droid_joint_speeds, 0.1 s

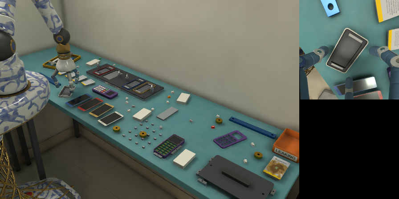R joints -43 40 -36 136 68 24 0, 364 58 839, 0 0 -100, 62 -79 0, 89, tips 0 -53 147, 45 26 147, -45 26 147. Torso joints 581. Base. Camera -365 -1036 1516, 67 53 -51, 63 -77 2

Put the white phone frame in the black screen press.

[0.03, 0.00, 0.03, 0.00, 0.01, -0.01, 0.03, 0.37, 0.000, 0.000, 0.000, 0.000, 0.000, 0.000, 0.000, 0.000, 0.000, -0.002, 0.000, 0.000, 0.00]
